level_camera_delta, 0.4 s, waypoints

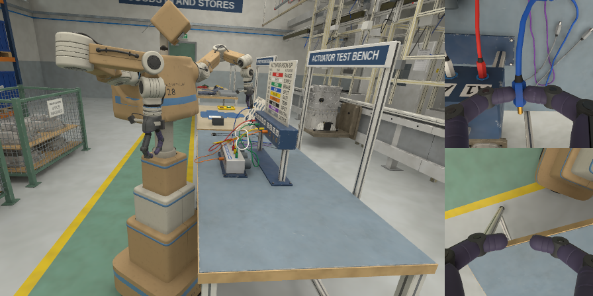R -223 309 798, -1 100 0, 24 0 97, 22, tips 0 -20 130, 0 19 131. L 200 258 1649, 17 98 6, -20 -2 98, 7, tips 0 12 130, 0 -11 131. Base. Camera 550, 2 32 95, 100 -5 0

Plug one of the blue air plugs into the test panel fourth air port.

R499500500500500500499t500500500i500500500 L499507383496508513493t500488492i500518488 B500500500
